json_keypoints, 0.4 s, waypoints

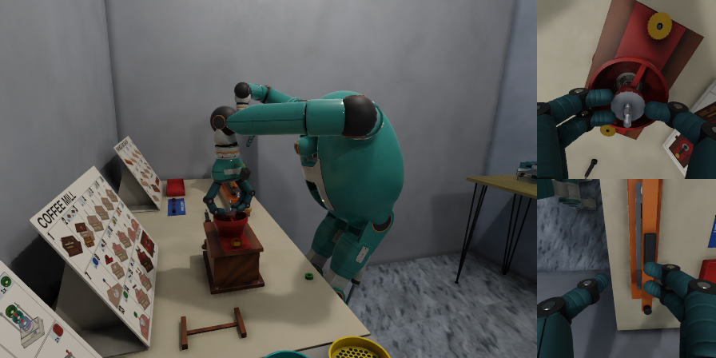R 343 -293 255, 1 0 -100, 100 1 1, 38, tips 0 -28 145, 12 27 146, -12 27 146. L 506 350 162, -4 -1 -100, 93 36 -4, 29, tips 0 26 129, 12 -21 131, -12 -18 131. Base. Camera 633 1115 442, -28 -93 -24, -96 28 2
{"right": {"points": [341.0, -292.8, 374.7, 313.9, -293.2, 254.3, 371.7, -292.9, 255.2], "thumb": [0.0, -28.1, 145.4], "index": [11.5, 26.6, 146.4], "middle": [-11.5, 27.0, 146.5]}, "left": {"points": [511.4, 351.5, 281.4, 528.8, 359.0, 160.5, 483.5, 341.3, 162.6], "thumb": [0.0, 26.2, 129.4], "index": [11.5, -20.9, 130.8], "middle": [-11.5, -18.3, 130.6]}, "base": [0.0, 0.0, 0.000]}

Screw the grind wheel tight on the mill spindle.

{"right": {"points": [341.2, -292.7, 374.6, 313.9, -293.2, 254.3, 371.8, -292.8, 255.1], "thumb": [0.0, -27.6, 145.3], "index": [11.5, 26.5, 146.3], "middle": [-11.5, 27.1, 146.4]}, "left": {"points": [511.6, 351.6, 277.3, 520.9, 355.9, 156.7, 491.8, 344.8, 158.1], "thumb": [0.0, 10.7, 122.8], "index": [11.5, -8.8, 125.0], "middle": [-11.5, -9.5, 125.1]}}
